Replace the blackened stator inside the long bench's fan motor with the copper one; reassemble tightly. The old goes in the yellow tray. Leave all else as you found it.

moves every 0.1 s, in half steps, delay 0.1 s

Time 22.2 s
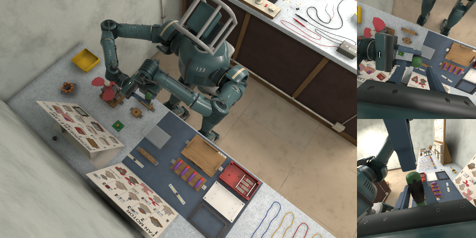C567 R464771390581521445444500417033e406767496 L463755390487599509582516445052e531730357

B505463488
B505464489
B505465489
B504466490
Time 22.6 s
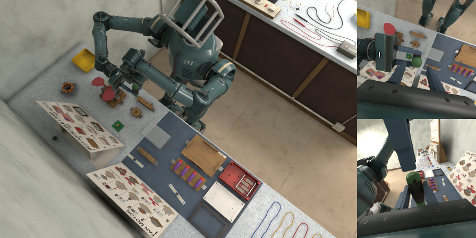C567 R449771402579521442441500419033e395767510 L448755402487599509580516442052e515730366

B504467490
B504469490
B504470491
B503472491
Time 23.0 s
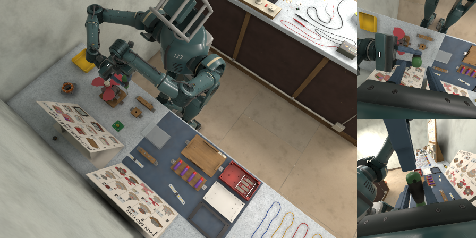C567 R436771413577521440439500421033e386767522 L436755413487599510578516440052e501730375

B503474492
B503476492
B503477493
B503479494
